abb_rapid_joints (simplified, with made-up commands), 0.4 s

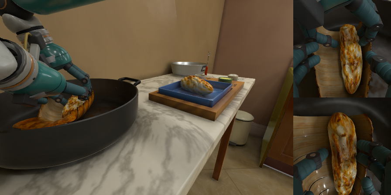R joints 101 36 -92 63 -87 93 -12, 565 -173 944, -4 -32 -95, -51 -81 29, 44, tips 0 -31 146, 12 30 147, -12 30 147. L joints 68 19 -58 102 17 -69 138, 527 -136 967, 70 -46 -54, -59 -80 -9, 71, tips 0 45 145, 12 -44 147, -12 -43 147. Torso joints 478. Base. Head -46 20. Camera 173 -67 1073, 65 -67 -34, -72 -70 0
T_ROB_R: MoveAbsJ [101.2,35.7,-91.7,63.4,-87.3,92.8,-11.7], v10, fine, tool0;
T_ROB_R: g_MoveTo 43.6;
T_ROB_R: Set_thumb [0.0,-30.8,145.6];
T_ROB_R: Set_index [11.5,30.3,146.7];
T_ROB_R: Set_middle [-11.5,29.7,146.5];
T_ROB_L: MoveAbsJ [67.5,19.2,-57.8,102.0,16.9,-69.5,138.0], v10, fine, tool0;
T_ROB_L: g_MoveTo 71.3;
T_ROB_L: Set_thumb [0.0,44.8,145.5];
T_ROB_L: Set_index [11.5,-44.2,146.8];
T_ROB_L: Set_middle [-11.5,-43.1,146.6];
Set_torso [478.4];
Set_base [0.0,0.0,0.0];
Set_head [-45.9,20.1];

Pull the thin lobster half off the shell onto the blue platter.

T_ROB_R: MoveAbsJ [101.1,36.0,-91.8,63.7,-87.5,92.6,-11.7], v10, fine, tool0;
T_ROB_R: g_MoveTo 33.6;
T_ROB_R: Set_thumb [0.0,-25.4,145.6];
T_ROB_R: Set_index [11.5,25.8,146.7];
T_ROB_R: Set_middle [-11.5,25.2,146.5];
T_ROB_L: MoveAbsJ [67.6,19.2,-57.7,102.0,17.0,-69.6,138.1], v10, fine, tool0;
T_ROB_L: g_MoveTo 72.4;
T_ROB_L: Set_thumb [0.0,44.9,145.4];
T_ROB_L: Set_index [11.5,-44.6,146.9];
T_ROB_L: Set_middle [-11.5,-44.2,146.6];
Set_base [0.0,-0.2,0.0];
